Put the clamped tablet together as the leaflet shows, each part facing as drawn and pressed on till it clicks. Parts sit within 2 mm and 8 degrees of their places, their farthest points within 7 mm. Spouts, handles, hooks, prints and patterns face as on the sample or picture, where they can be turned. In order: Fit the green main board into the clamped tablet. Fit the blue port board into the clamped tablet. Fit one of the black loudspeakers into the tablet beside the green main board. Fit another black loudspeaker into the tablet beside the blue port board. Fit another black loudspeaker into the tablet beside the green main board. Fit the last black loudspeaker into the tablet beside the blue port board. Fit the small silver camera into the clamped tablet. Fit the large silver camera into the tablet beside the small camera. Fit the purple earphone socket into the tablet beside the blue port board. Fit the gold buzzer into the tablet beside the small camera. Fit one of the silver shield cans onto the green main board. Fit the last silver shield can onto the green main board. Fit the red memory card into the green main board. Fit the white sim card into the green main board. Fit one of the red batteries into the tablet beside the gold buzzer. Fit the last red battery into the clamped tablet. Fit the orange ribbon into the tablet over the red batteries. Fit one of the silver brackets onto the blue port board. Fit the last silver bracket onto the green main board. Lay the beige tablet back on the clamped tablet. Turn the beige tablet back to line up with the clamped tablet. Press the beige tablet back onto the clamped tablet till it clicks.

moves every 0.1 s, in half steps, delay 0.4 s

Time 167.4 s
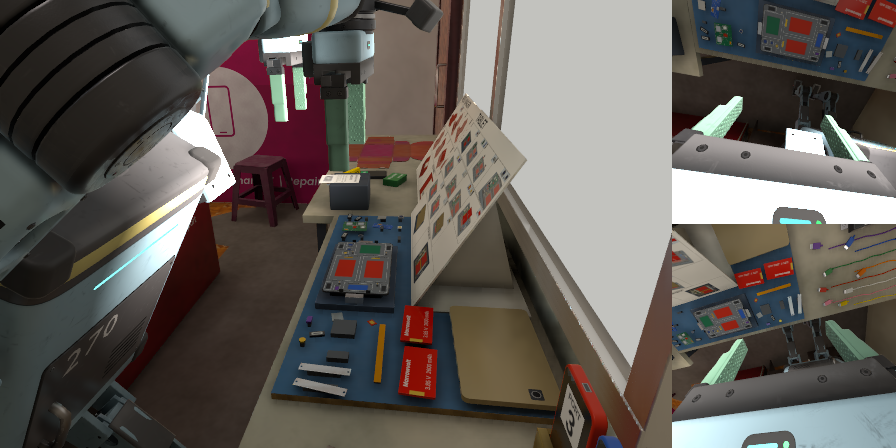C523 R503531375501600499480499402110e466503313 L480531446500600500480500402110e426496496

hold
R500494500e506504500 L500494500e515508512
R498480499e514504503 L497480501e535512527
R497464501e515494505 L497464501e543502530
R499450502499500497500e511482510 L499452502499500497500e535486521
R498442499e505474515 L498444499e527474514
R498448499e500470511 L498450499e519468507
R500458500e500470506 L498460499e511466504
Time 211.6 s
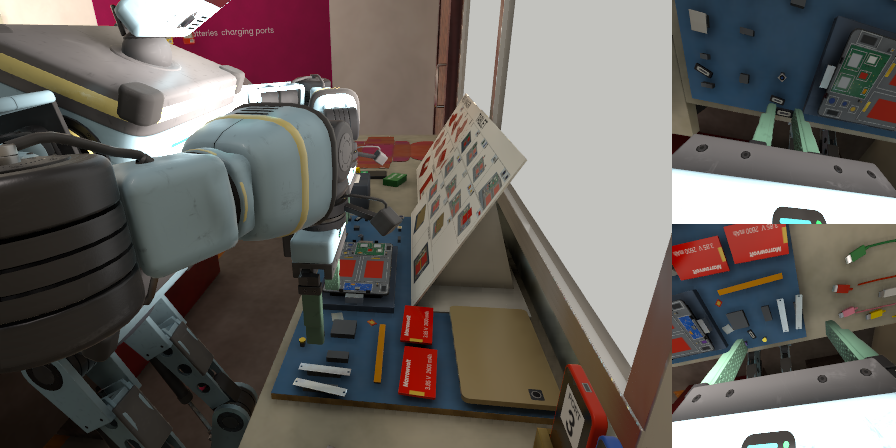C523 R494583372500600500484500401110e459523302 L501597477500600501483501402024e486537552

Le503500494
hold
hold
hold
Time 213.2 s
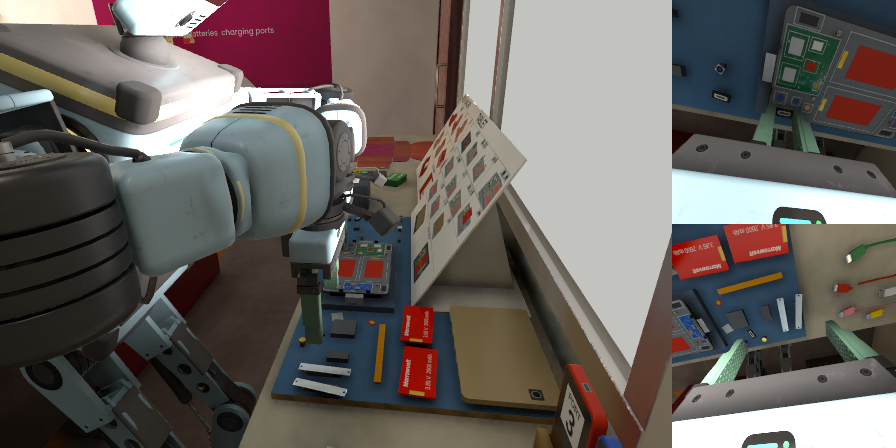C523 R494583372500600500484500401110e459523302 L499603460501600501484501401024e498541537

L500502500500500502505
hold
hold
hold
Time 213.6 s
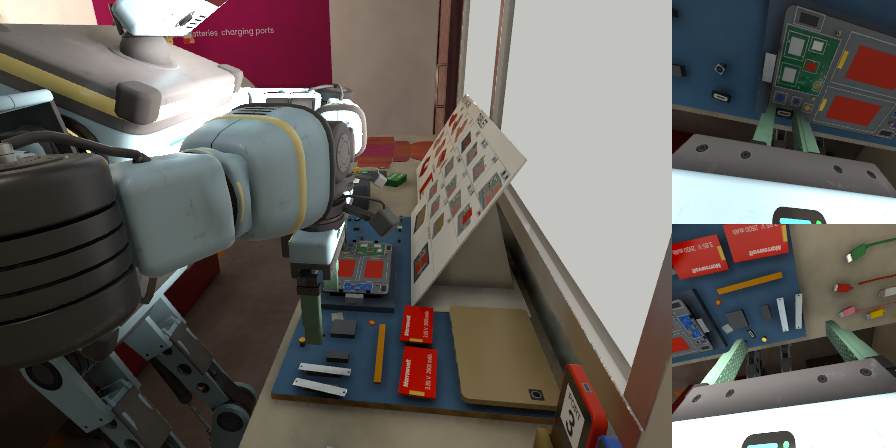C523 R494583372500600500484500401110e459523302 L499604460501600501484501401024e498541537

hold
L502500500
L502492500
L502484502
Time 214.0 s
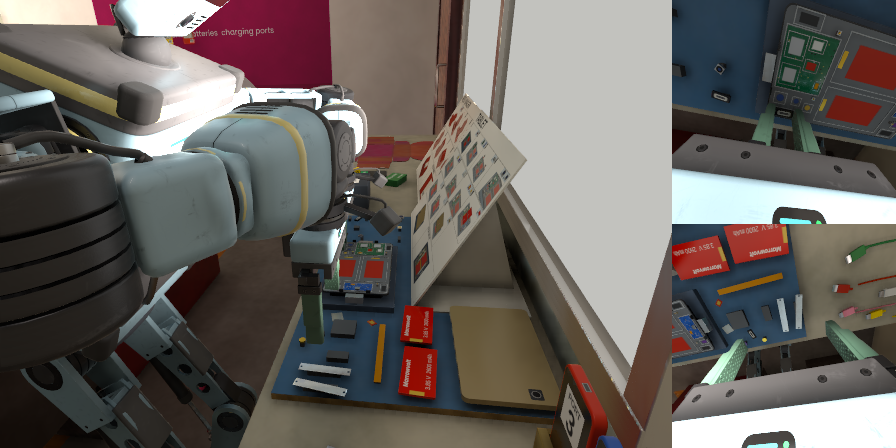C523 R494583372500600500484500401110e459523302 L499604460500600501484501401029e498541537

L501476512500502500500
L501474526500506500506
L504486557500510500500
L507500583500514500500
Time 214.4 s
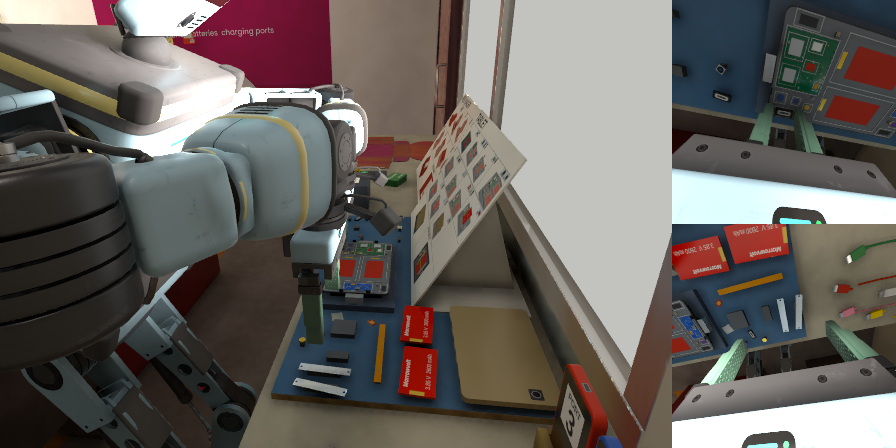C523 R494583372500600500484500401110e459523302 L499602460500600501484501401029e498541537

L508518587500514500500
L506530573502514500500e446500554
L505532545502510500500
L504524519500506500500
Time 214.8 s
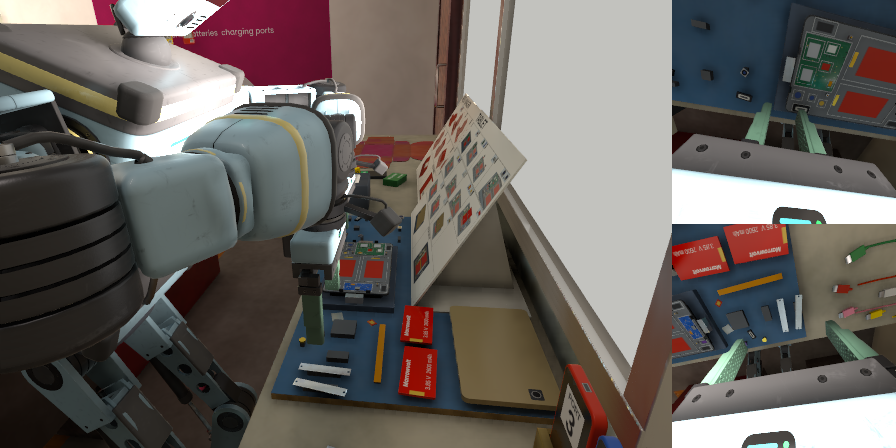C523 R494583371500600500484500401110e459523302 L500599469500600500478500402035e494538544

L502514504
hold
hold
hold
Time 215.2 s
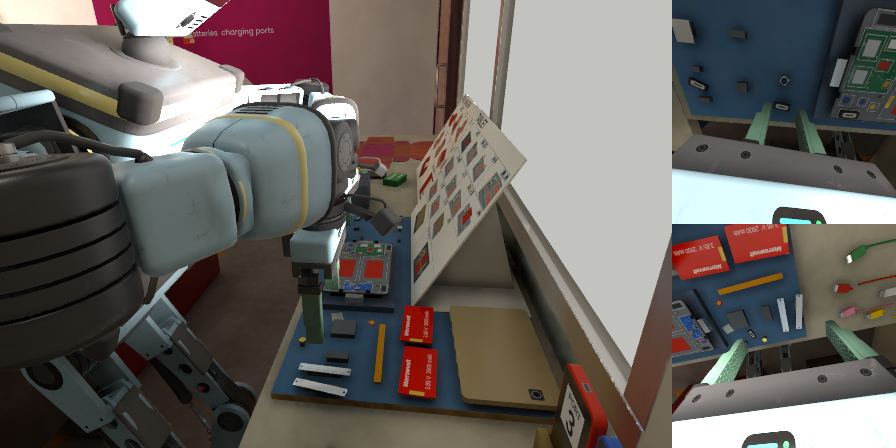C523 R494583372500600500484500401110e459523302 L501604482500600501470501405035e482538556

L500508502
L500516502
L500514502
L500508500
hold
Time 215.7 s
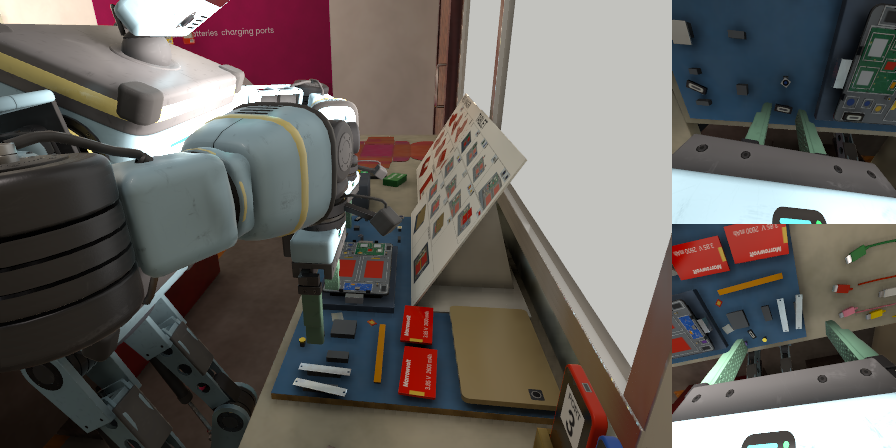C523 R494583372500600500484500401110e459523302 L501605483500600500469500405035e482539556

hold
L500502500
hold
hold
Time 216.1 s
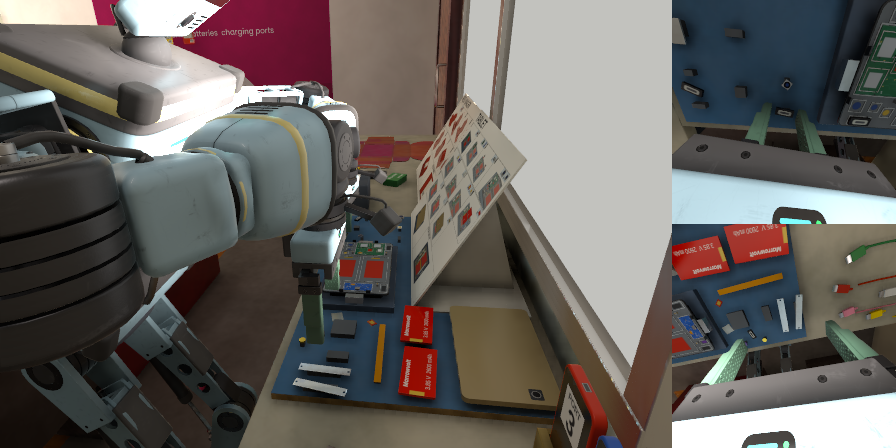C523 R494583372500600500484500401110e459523302 L501608483500600501469500405035e481540556

hold
L500500500500502500481
hold
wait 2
L500496500
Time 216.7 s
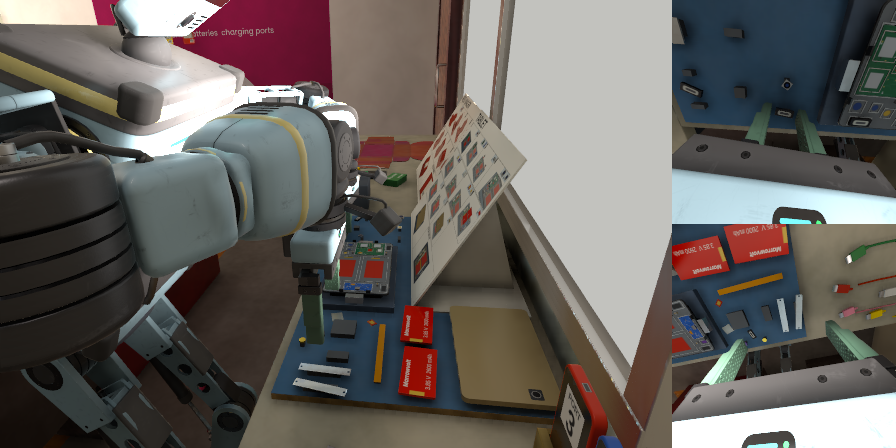C523 R494583372500600500484500401110e459523302 L501608483500600501469500405035e481540556

L500490500
L499480494500498500500
L496470483
L495464457500496500500
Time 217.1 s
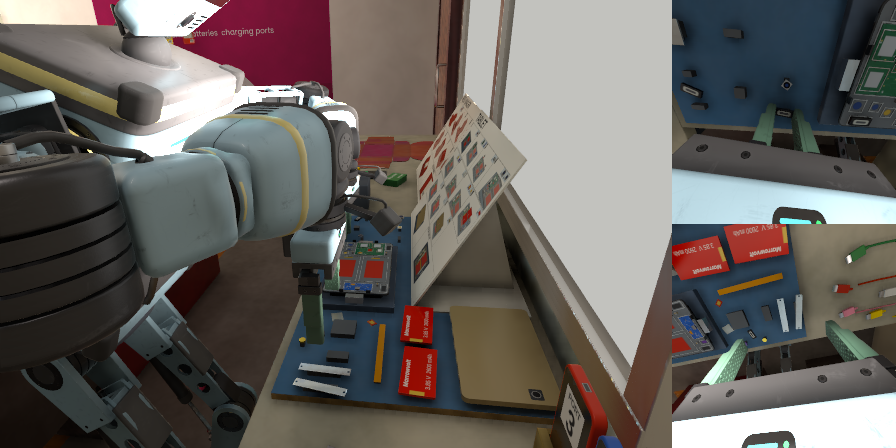C523 R494583372500600500484500401110e459523302 L501608483500600501468500405024e481540556

L491464422500494500500
L487470400502494500500e580490412
L486478390500494500500e580488398
L484486388500494500500e570498391
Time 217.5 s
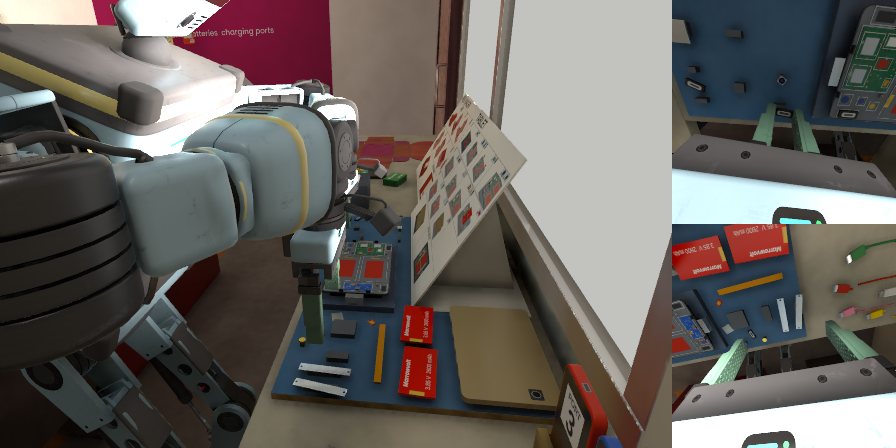C523 R494583372500600500484500401110e459523302 L501603480500600500469500405024e483539555

L484492390500492500500e559506388
L484498390498492500500e547506386
L484504390498494500500
L486508394498494500500
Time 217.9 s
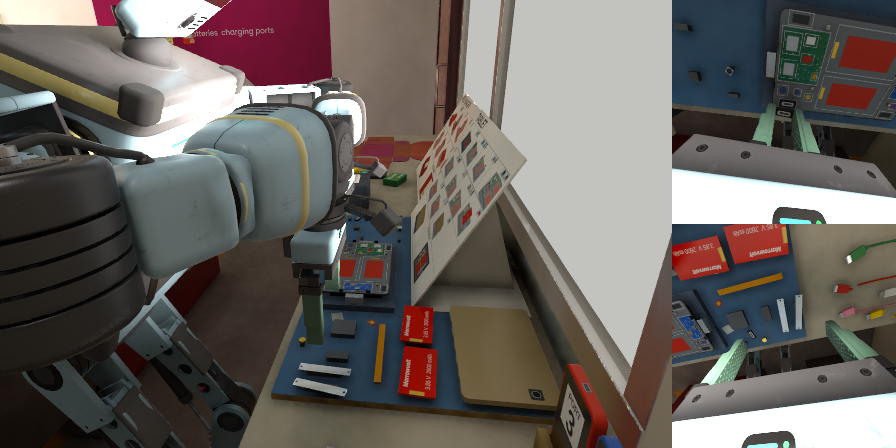C523 R494583371500600500484500401110e459523302 L498597458500600501474501403024e498537538

L487514404500494500500
L490518428498494500500
L494522459498496500500
L498518482
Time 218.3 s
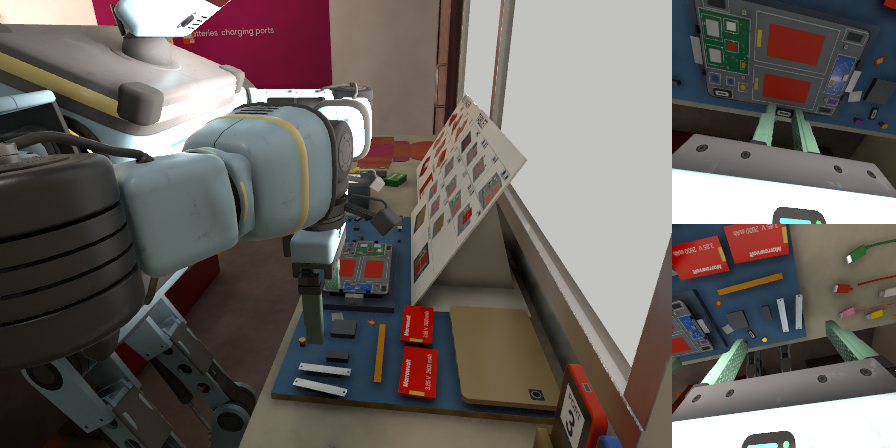C523 R494583372500600500484500401110e459523302 L495597434500600501479502402024e509538513

hold
hold
hold
L500504502
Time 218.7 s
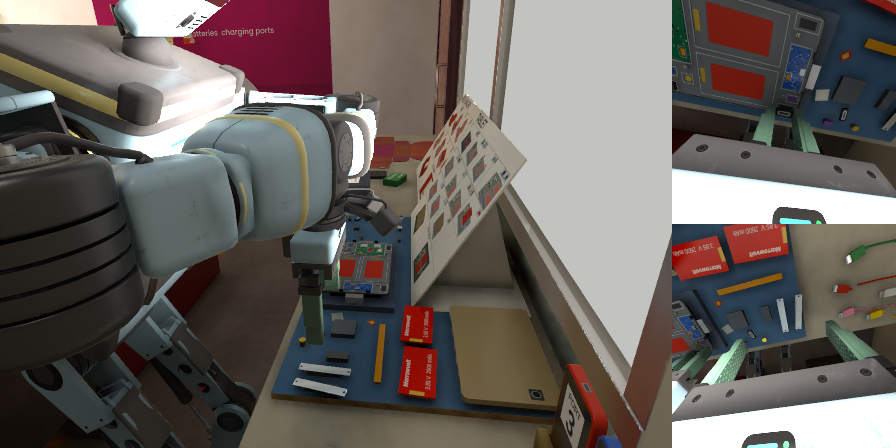C523 R494583371500600500484500401110e459523302 L493601421500600501483501401024e511542496

L500506502
L500510502
L500510500
L500512500
L500516500
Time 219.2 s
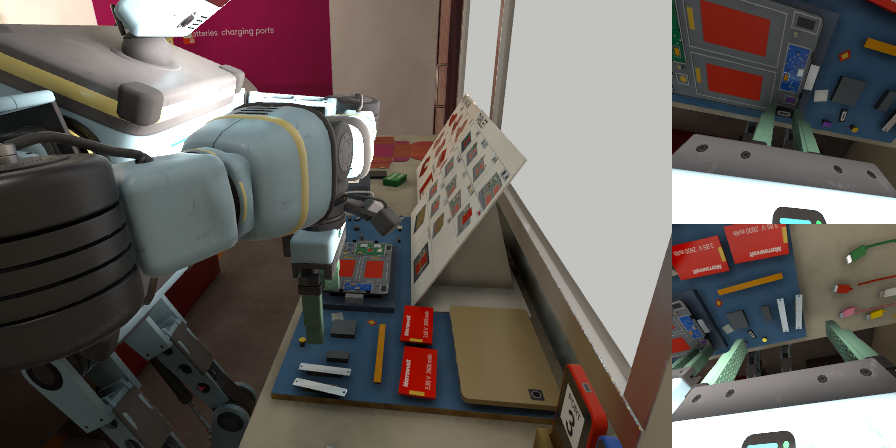C523 R494583372500600500484500401110e459523302 L493602421501600501483501401024e511543495

L500524500
L500528502
hold
hold
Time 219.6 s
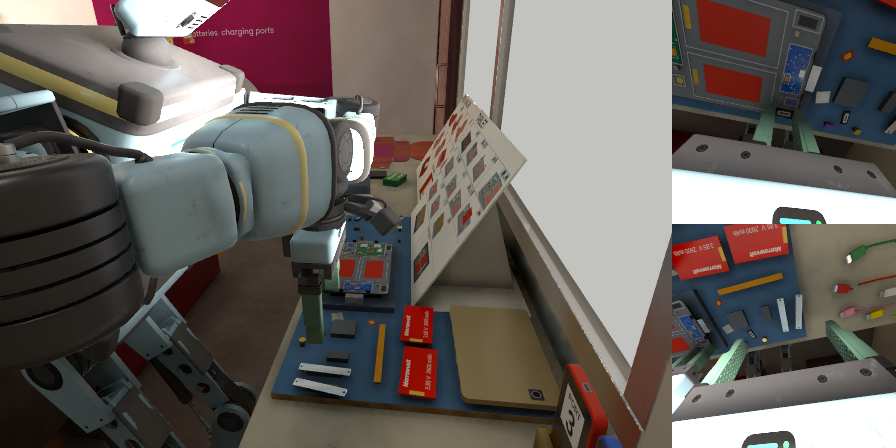C523 R494583372500600500484500401110e459523302 L493603421501600501483501401024e511543495

hold
hold
L500516500
L500504500500500500510
L500502500500500500505
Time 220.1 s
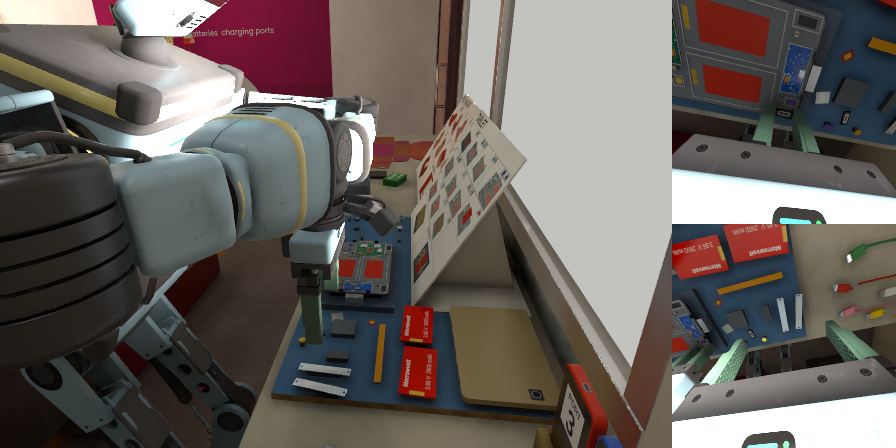C523 R494583372500600500484500401110e459523302 L493604421501600501483501402024e511544495

L500500500
hold
R500500502
R499498510500498500500 L500492500
R495500526500494500460 L500482502
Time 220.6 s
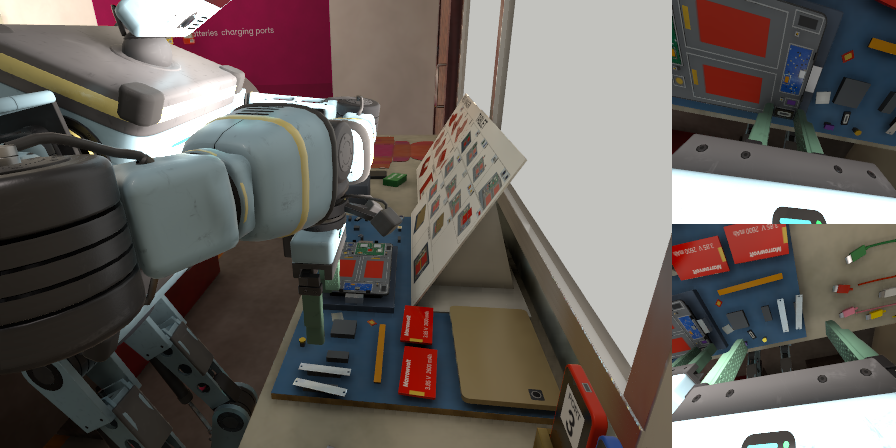C523 R494583372500600500484500401110e459523302 L493604421501600501483501401029e511544495

R492516549500488500460 L502474514500502500500
R490536569500484500460 L506470533500504500506
R490554575500484500460 L517472568500508500500
R488566569500484500460e552530554 L521478599500512500500e484476605
R490572555502484500460e539534545 L524486613500514500500
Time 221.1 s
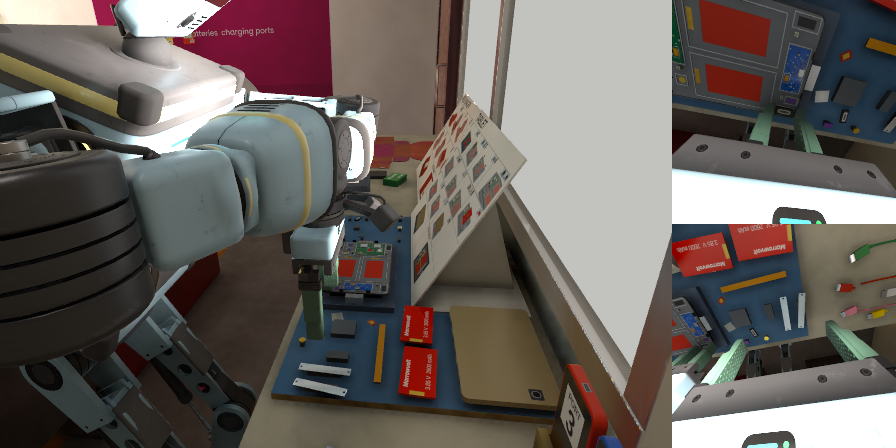C523 R493583374500600500486500401104e461523304 L493602421501600501483501401029e511543496

R494570536502484500474 L523494615502514500500
R496556516500488500500 L523502615502514500500
R499534506500492498500 L523504615500514500500
R500516502 L523506617500514500500
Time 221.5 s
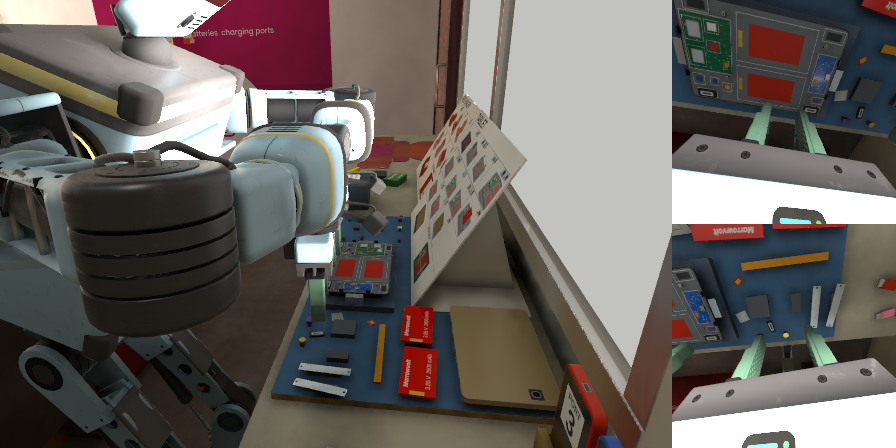C523 R491594389500600500498500400047e472528315 L496596435501600501477501403035e509538511

L523510617502514500500
L523512615502514500500e418492589
L526514614502514500500
L526518614502514500500
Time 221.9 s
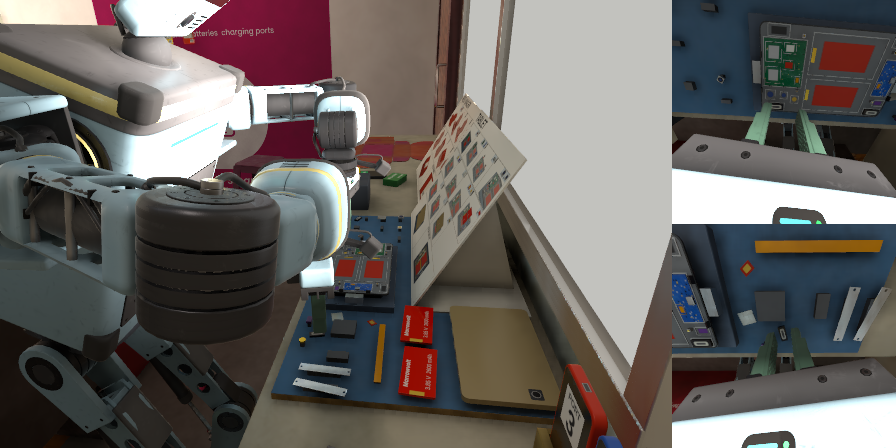C523 R490605394500600500507500400021e476534320 L501595457501600500468501405035e498537537

L522524611500514500500
L521528603500514500500
L519530587502514500500
L512528558502512500500
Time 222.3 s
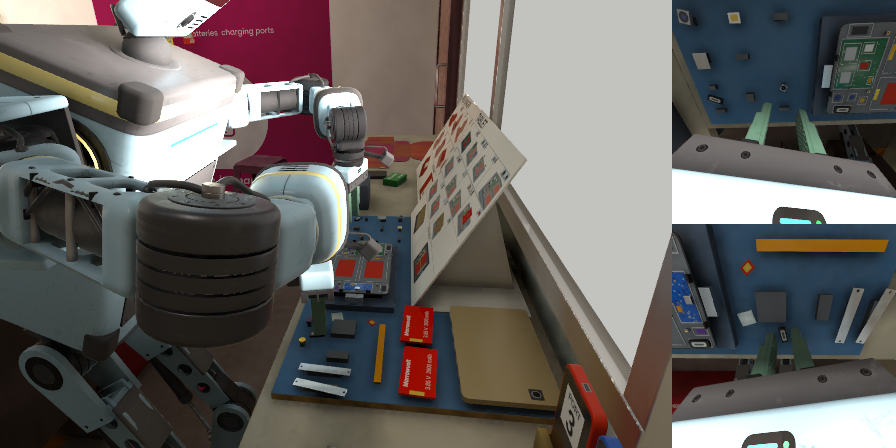C523 R490606394501600500508500400021e476535319 L506598485500600501457501410035e480536558

L507522529
L505512511
L502504502500502500500
hold
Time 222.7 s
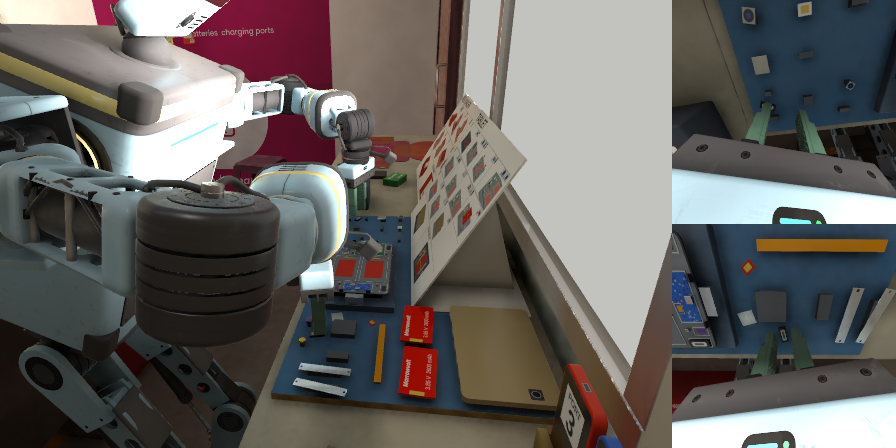C523 R490606395501600500508500400021e476535319 L511604507500600500448500415035e464537568

hold
hold
hold
R500500498
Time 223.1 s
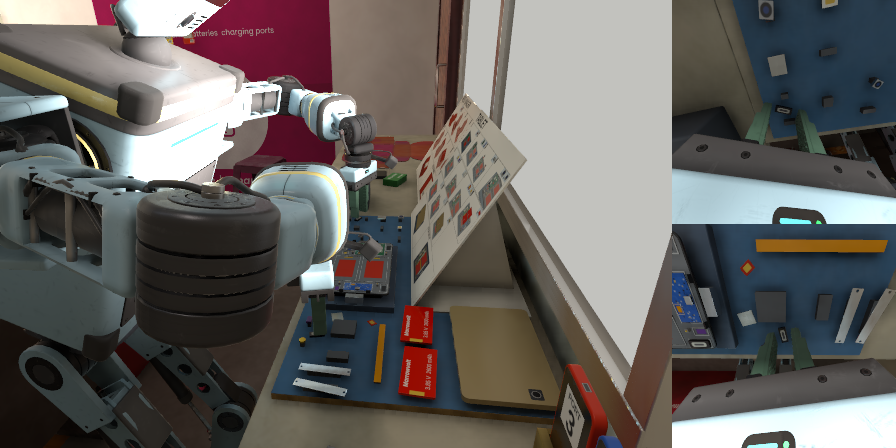C523 R490606394501600500508500400021e476535319 L512607511500600501445500416035e462537569

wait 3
L498510500
L498520500
L500520502
L502512502
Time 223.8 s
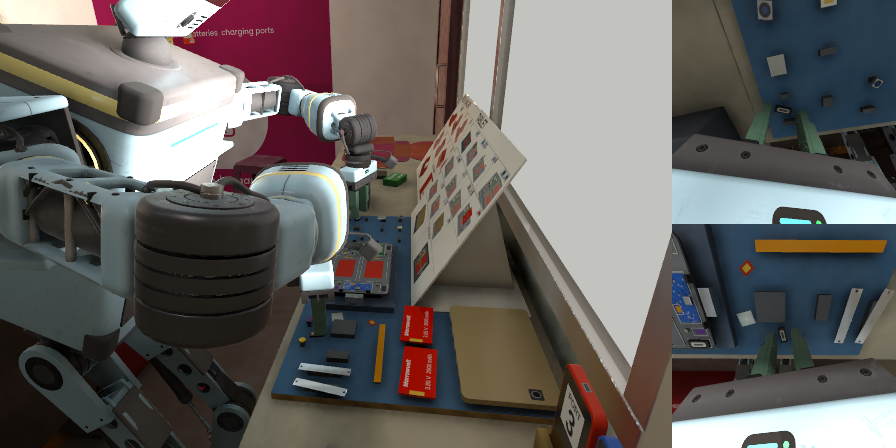C523 R490606394501600500508500400021e476535319 L512607511500600501445500417035e462537569

L500506500
hold
hold
hold
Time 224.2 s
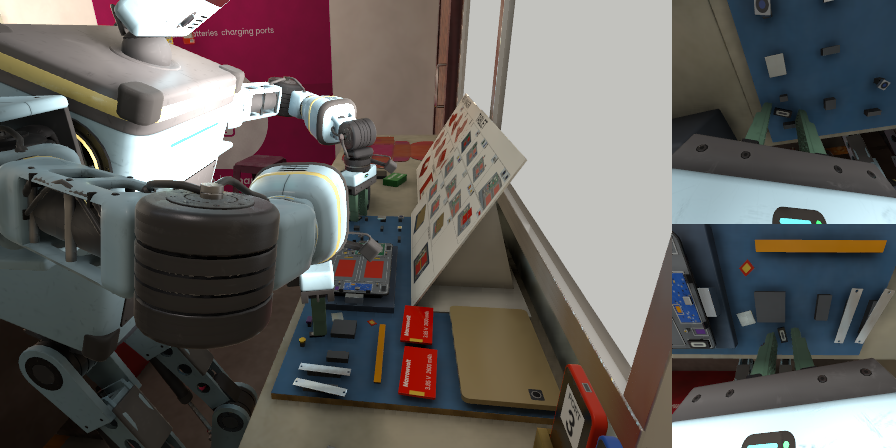C523 R490606394501600500508500400021e476535319 L511610511500600501445500417035e462538568

L500500500500500500481
hold
hold
hold
hold
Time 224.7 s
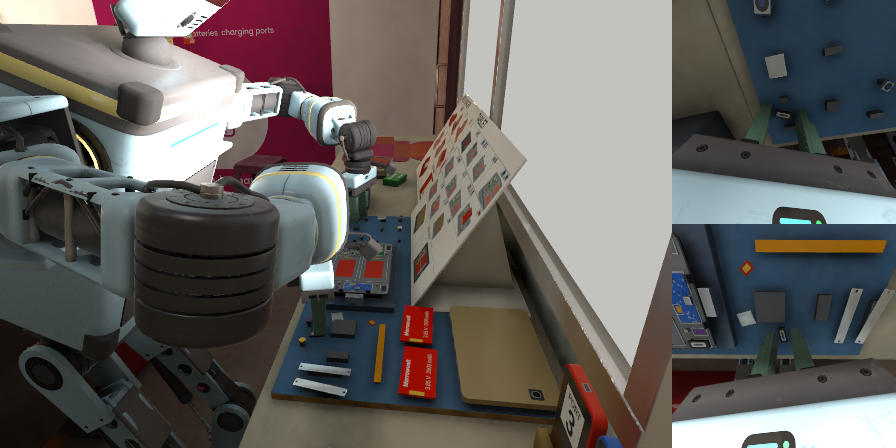C523 R490606394501600500508500400021e476535319 L511611511500600501445500417035e463538568

hold
L500492500
L500478500500500500490
L501466492500496500500
L504462478500494500500
L514464449500488500500e542488481
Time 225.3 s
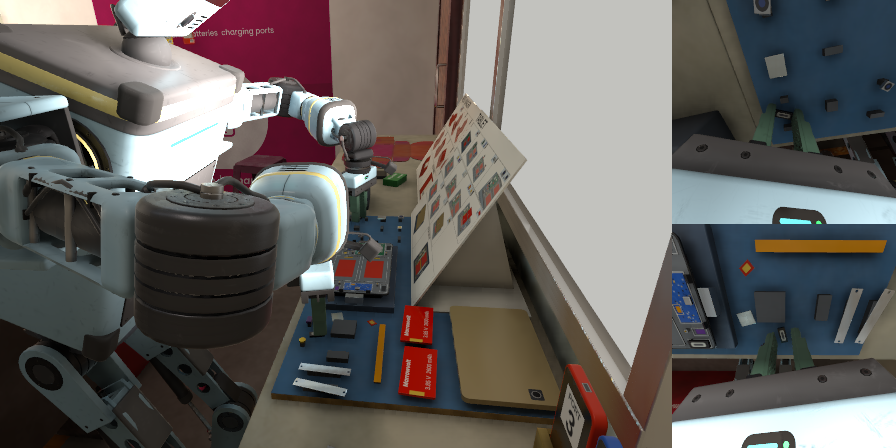C523 R490606394501600500508500400021e476535319 L511610511500600501445500417024e463538568

L524466414500482500500e575492460
L529468388500478500500e595498440
L528478378500478500500e601500425
L530486377500478500500e598500414
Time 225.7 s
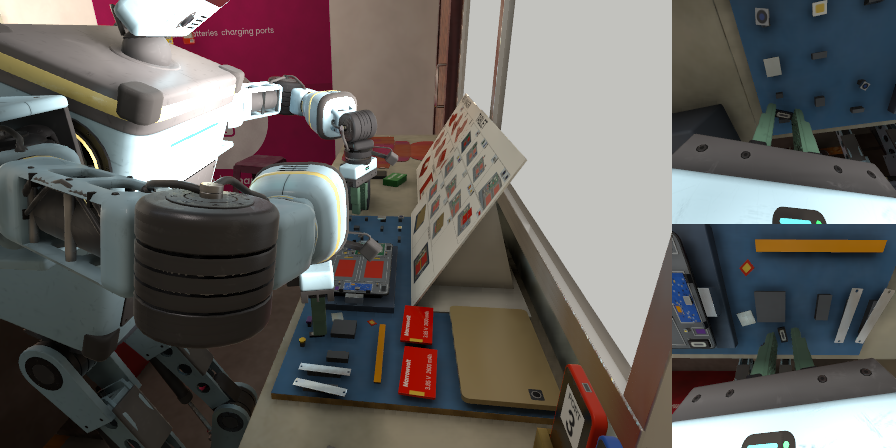C523 R490606394501600500508500400021e476535319 L512603508500600500448500415024e463537568

L530494379500478500500e591502403
L529502384500476500500
L526512394498476500500
L519520420498480500500
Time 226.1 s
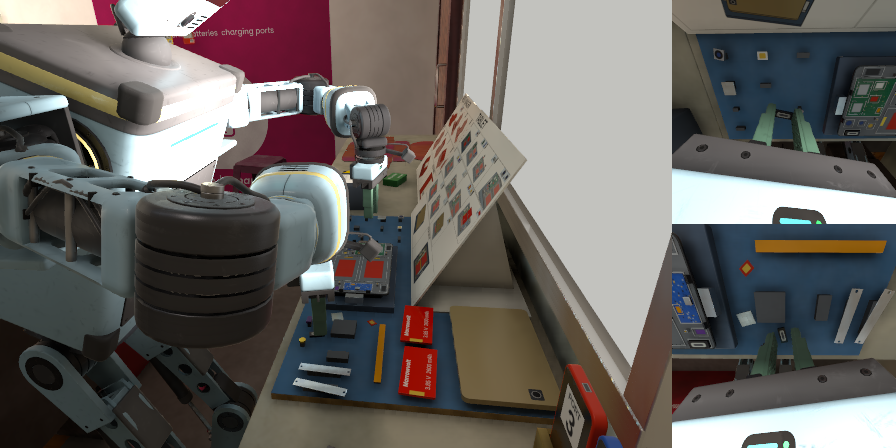C523 R490606394501600500508500400021e476535319 L518597484500600501462501408024e483536556

L509522455498488498500
L504518482498494498500
hold
L500502500
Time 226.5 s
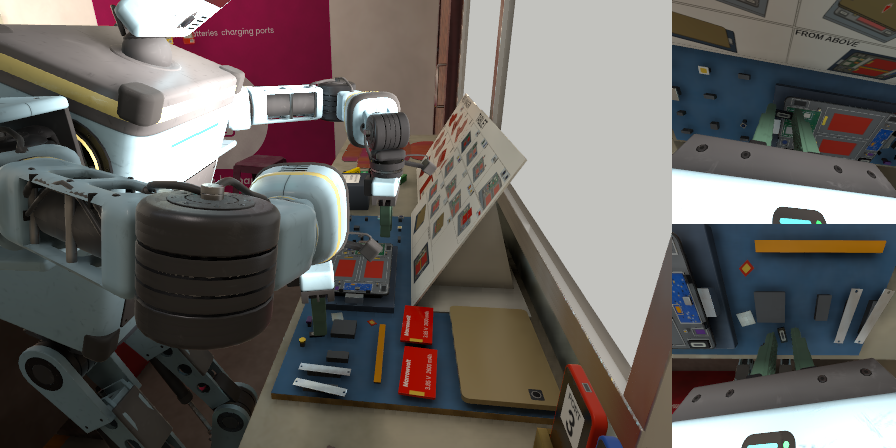C523 R490606394501600500508500400021e476535319 L524599460500600501479501402024e500537535

hold
hold
L502506500
L502510500
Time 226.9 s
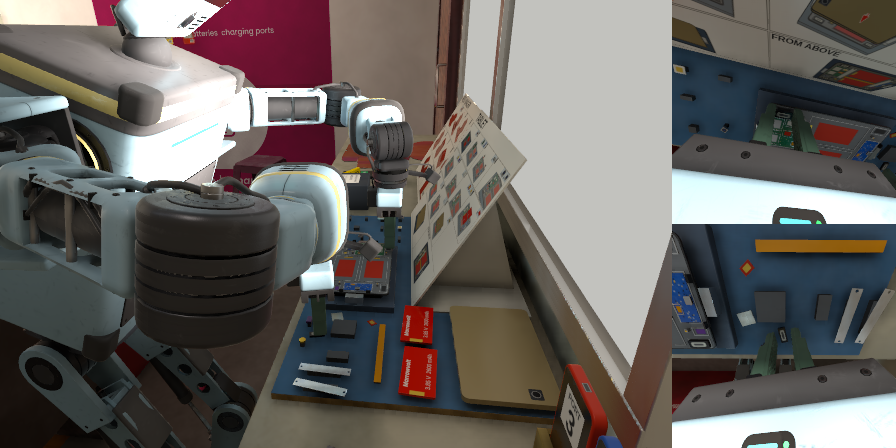C523 R490606394501600500508500400021e476535319 L525602456500600501483501401024e503539529

L500510500
L500510500
L500512500
L500518500
L500526500
L500530500
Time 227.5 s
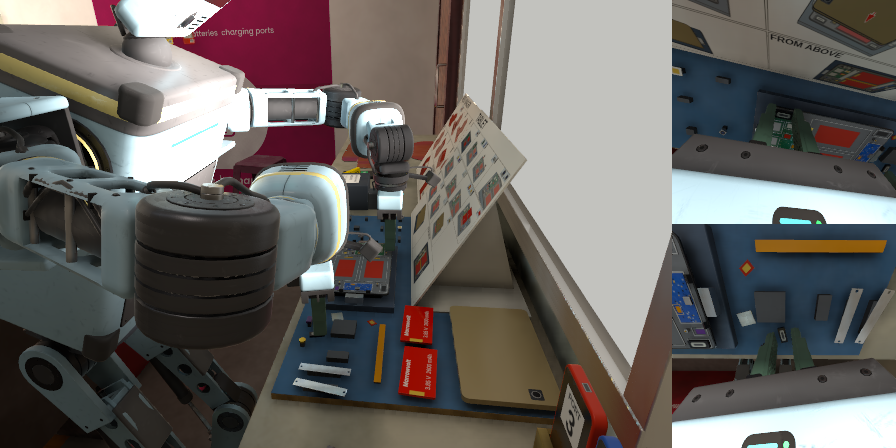C523 R490606394501600500508500400021e476535319 L525603456500600501483501401024e503540529

L500530500
hold
hold
R506510503 L500516500
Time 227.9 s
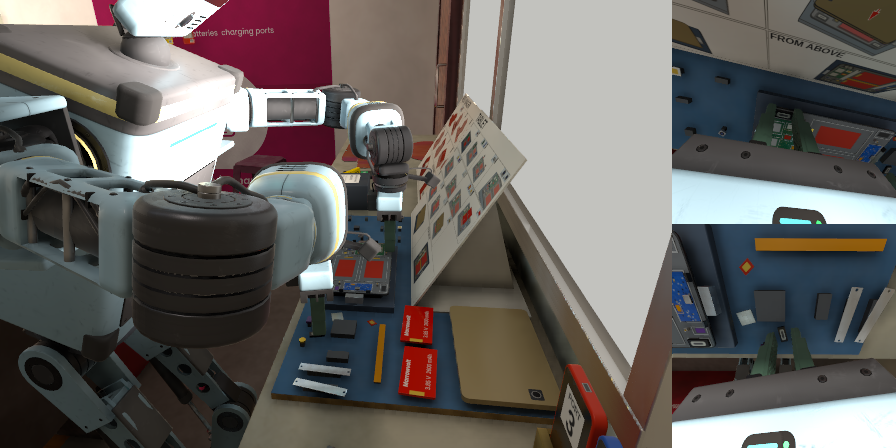C523 R490606394501600500508500400021e476535319 L525604456501600501483501401024e503541529

R508520505500500502500 L500504498502500502510
R506518503 L500502498502500502505
R502510500 L500498500
L500490500
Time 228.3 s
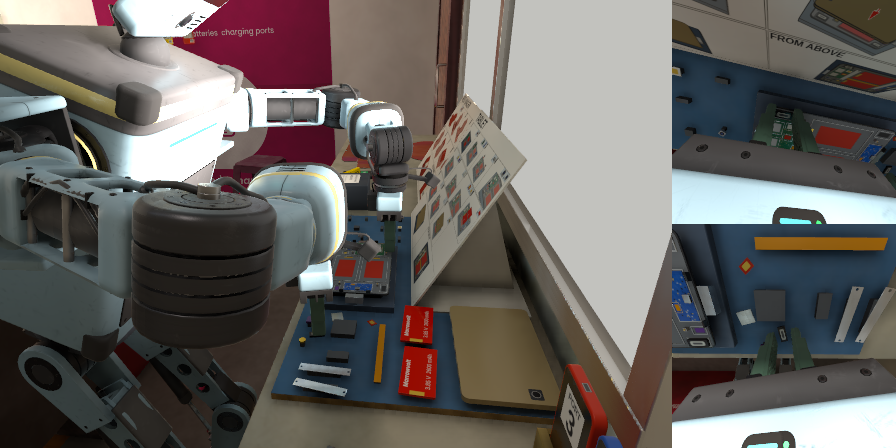C523 R490606394501600500508500400021e476535319 L525604456501600501483501401024e503541529

R500502500 L500484500
L500488500
hold
L500500500
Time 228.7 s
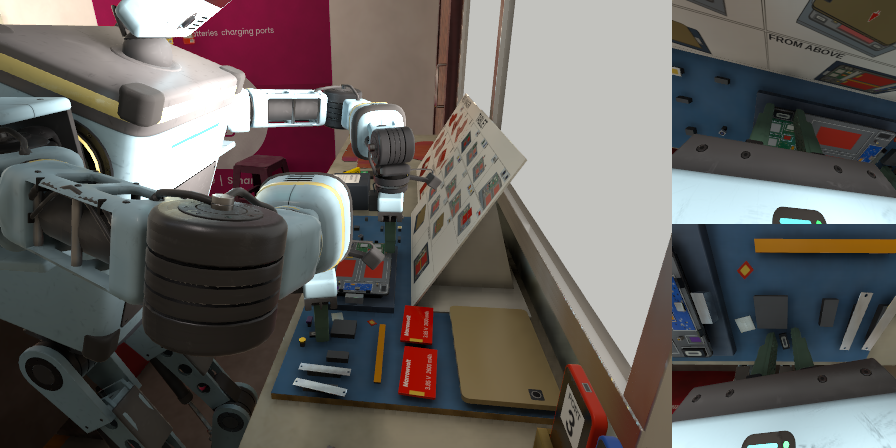C523 R491610395500600500508500400021e477537320 L525603456500600502483502401029e503541529

hold
R500500500500500500479
hold
hold
hold
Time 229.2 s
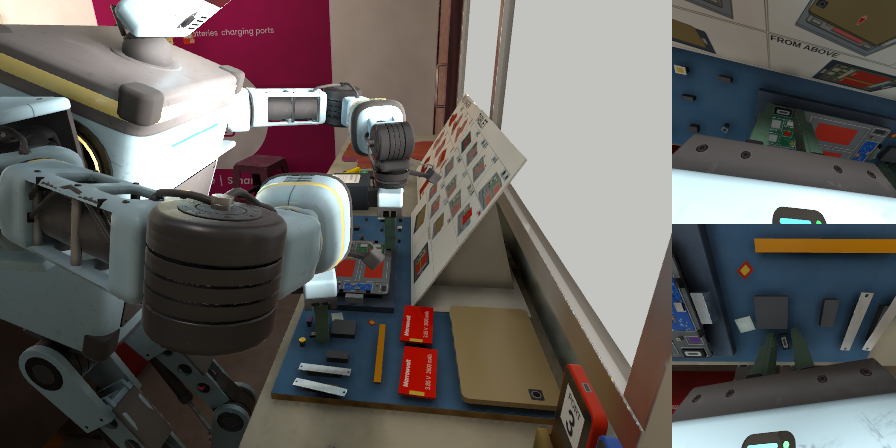C523 R491610395500600500508500400021e477537320 L525601456500600501483501401029e503540529

R500498500 L500498502
R500486500 L495488509500508500500
R500472500500502500500 L487480523498520500491
R502472502500512500500 L468484557500534500500e467484561
R507476507500526500500 L450498589500546500500e446486585
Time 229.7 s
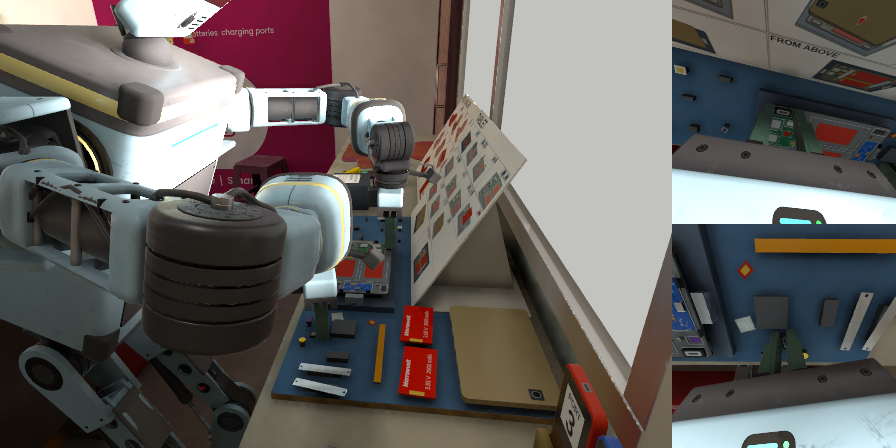C523 R491610395500600500508500400009e477537320 L525601456500600502483501401029e503540529

R520478516500546500500 L447516597500552500500
R532478524498562500500 L450530587500550500500
R539480528500568500500e521488532 L467534559500538500500
R541484529500570500500 L485528530500524500500
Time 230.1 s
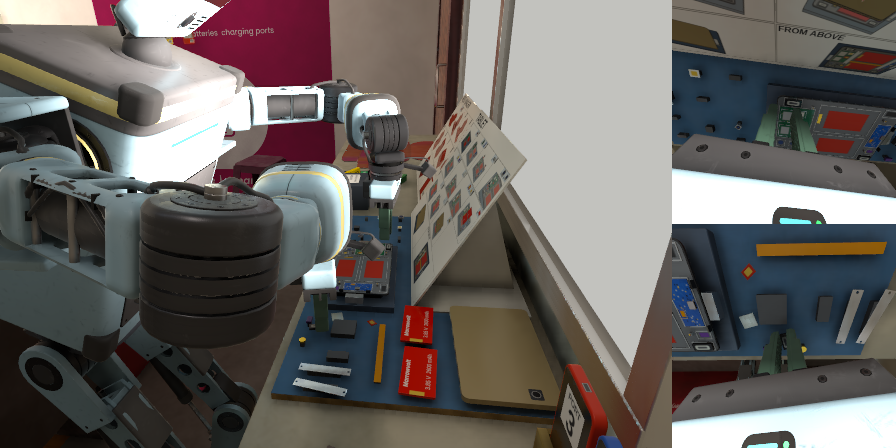C523 R491605395500600500504500400009e477535320 L522598462500600501469501405020e500538535

R543488529500570500500 L495516511
R543490529500570498500 L498504502502502500500
R541492531500570498500
R541496531500570500500
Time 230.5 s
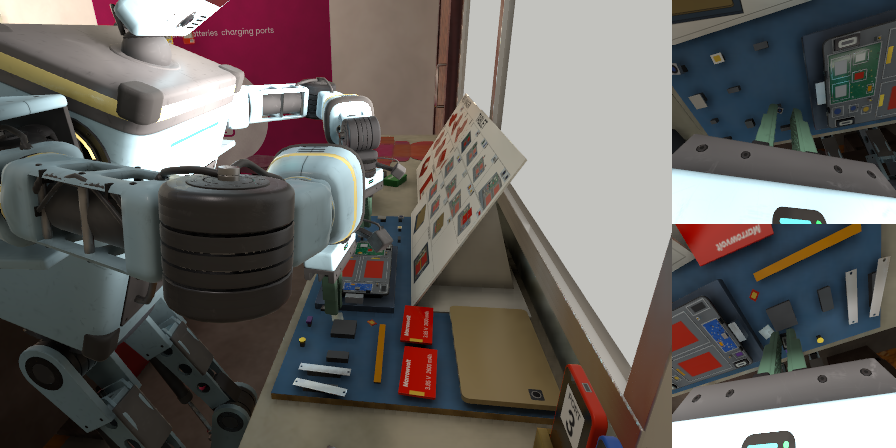C523 R497600400500600500463500407009e480533325 L512603480501600500438501422020e486538552

R543498531500570500500
R543502531500570498500
R539508527500570498500e514500536
R532512522500568500500
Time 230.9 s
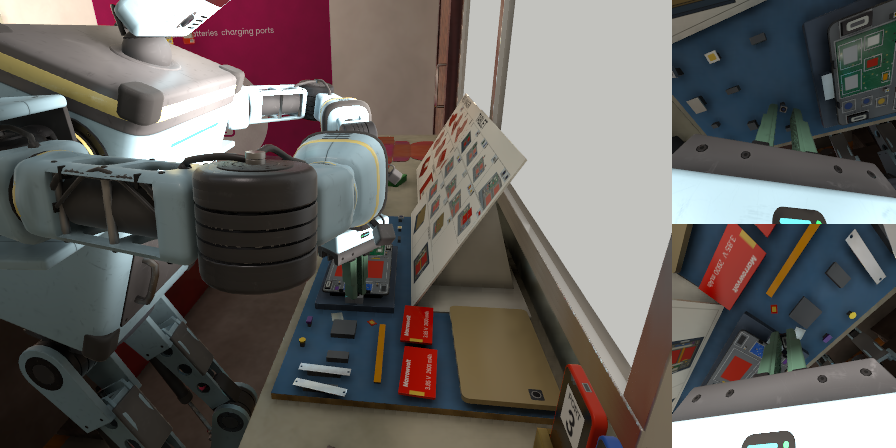C523 R506598406501600500421500439009e484533332 L511605481500600501434501425020e485539553

R521512514500552500500 L500500500
R509512507500532498500
R502508500500514498500
R500502500
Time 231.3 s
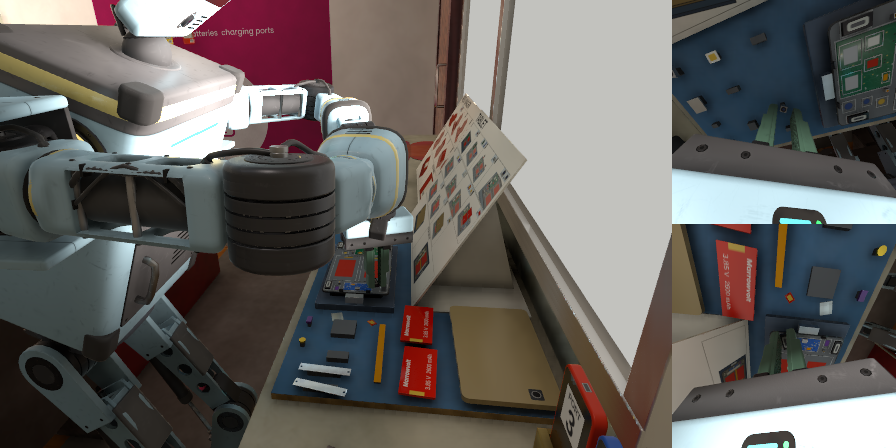C523 R515599413501600500401501488009e487533341 L511605481500600501434501425020e486539553

hold
hold
R498506502
R496510504
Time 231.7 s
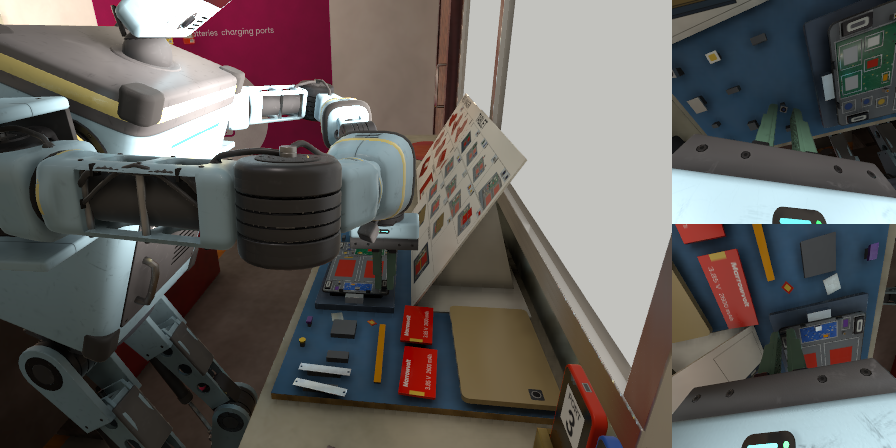C523 R518601415501600500401501516009e488535344 L511605481500600501434501425020e486539553

R498512504
R500510502
R500512500
R500518500500500502500
R498526500
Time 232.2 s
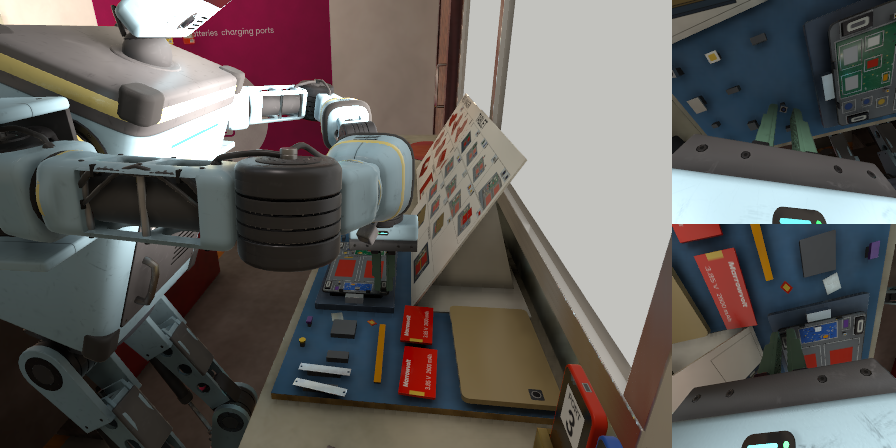C523 R518602415501600500401501516009e488535344 L511605481500600501434501425020e486539553

R500530500
hold
hold
hold
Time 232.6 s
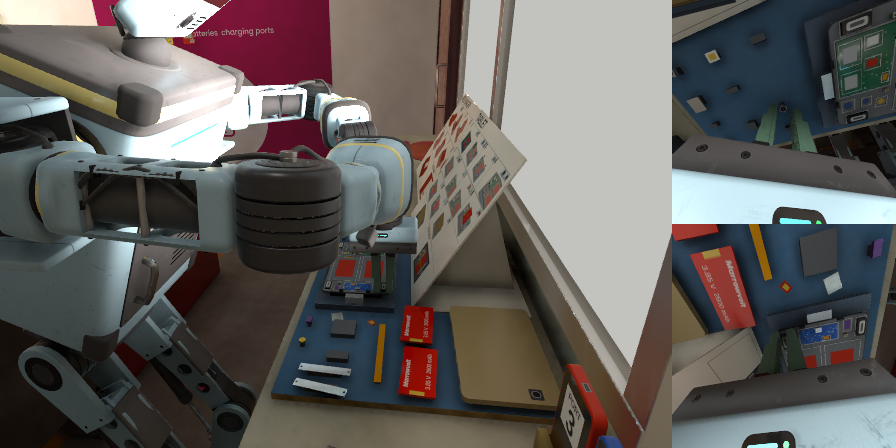C523 R518603415501600500401501516009e488536344 L511605481501600501434501425020e486539553

hold
R500516500 L506508501
R500504500500500502510 L508516503500502502500
R500502500500500500505 L506514503
R500500500 L500508500
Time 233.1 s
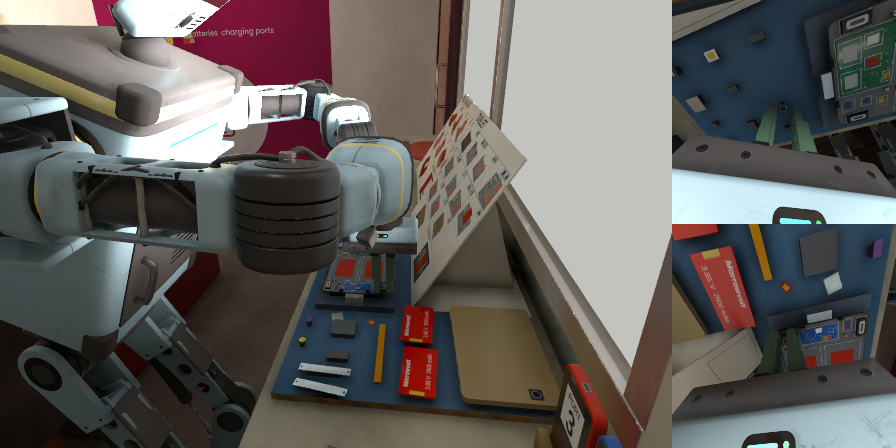C523 R518603415501600500401501515009e488536344 L510605481501600501434501425020e486539553

R498490500500500500500
R498482500
hold
R502496500
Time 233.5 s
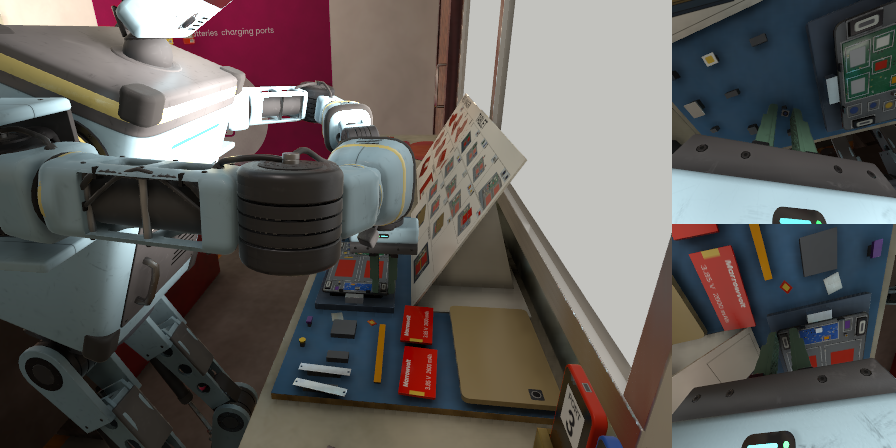C523 R518603415501600500401501515014e488536344 L512608481499600501434501425020e486540553

hold
hold
L500502500500500500480
hold
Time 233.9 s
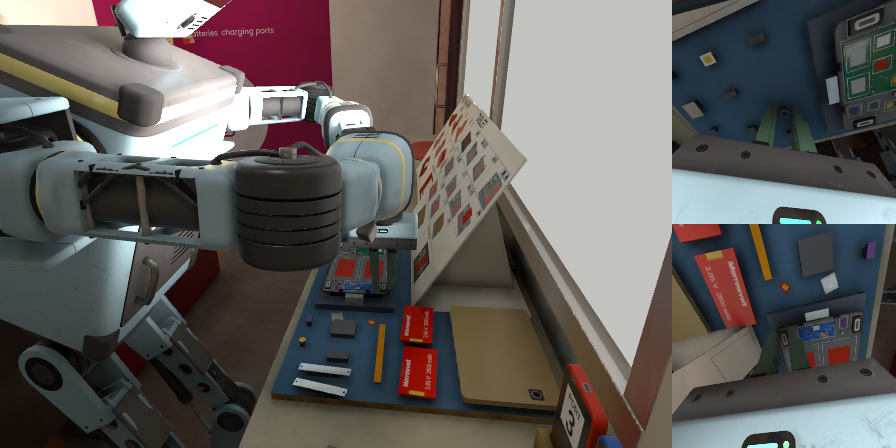C523 R518601415501600500401501515014e488535344 L511608481500600501434501425020e486540553

L500500500
hold
R498500500
R490492497 L500492500
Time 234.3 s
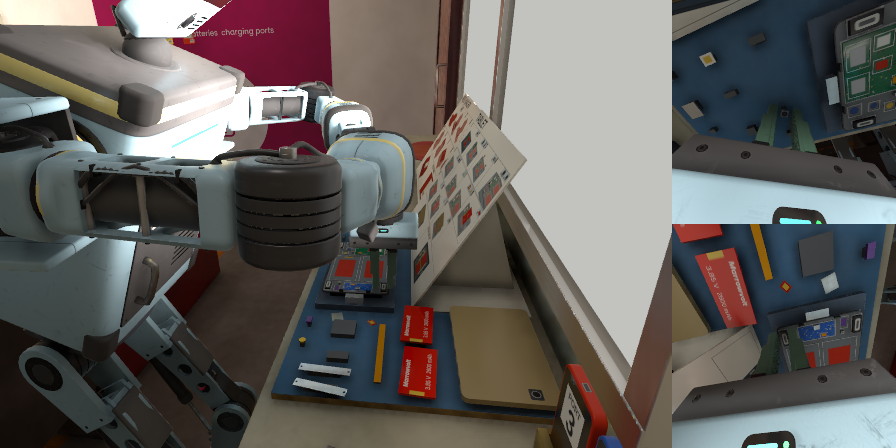C523 R518601415501600500401501515014e488535344 L511608481500600501434501425016e486540553

R479484492500500500504 L500484498500498500500
R452484481 L497474490500490500500
R425492468 L493466475500480500500
R410502460 L482462442500466500500e536484464
